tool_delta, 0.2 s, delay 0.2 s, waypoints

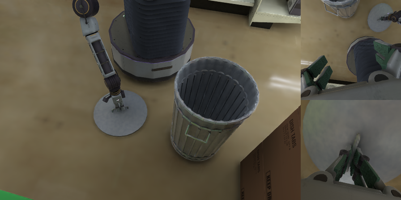R -176 1212 753, 10 99 -12, -27 14 95, 9. L 239 525 926, 0 100 0, -97 0 -22, 112. Camera 1272, 1 83 56, 100 -1 0

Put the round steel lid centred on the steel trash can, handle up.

R499496478500500500491 L500500499500500500500
